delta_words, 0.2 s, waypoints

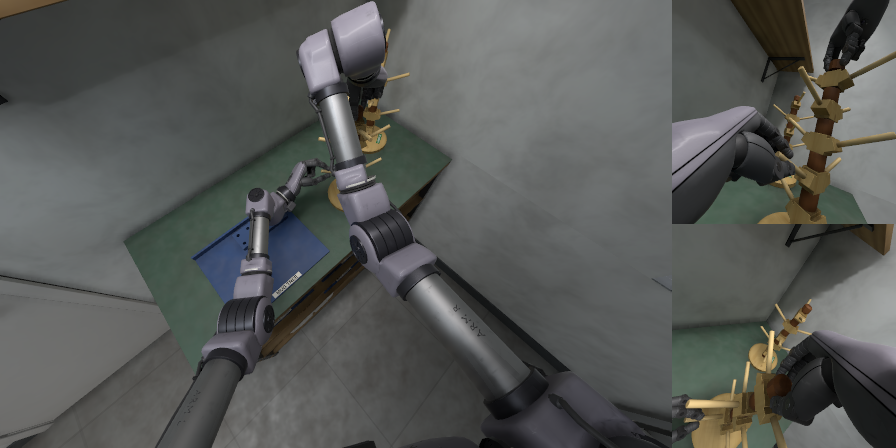R 53 375 505, 0 100 1, 30 -1 95, 24, tips 14 26 124, 22 66 125, 5 65 125, -12 43 56, -28 40 51. L -32 584 477, 89 32 32, 9 57 -82, 5, tips 15 -39 125, 21 -59 126, 5 -59 125, -11 -40 66, -27 -38 59. Base. Camera 753, 0 90 44, 100 0 0

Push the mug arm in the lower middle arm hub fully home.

R left 1 down 10 near 3 tipaway 0 close 14t505529490i499483494m500486494r500500500l500499500 L left 1 down 1 near 2 ccw 1 close 5t501487494i499508497m500507497r500500498l500500498 B500500500
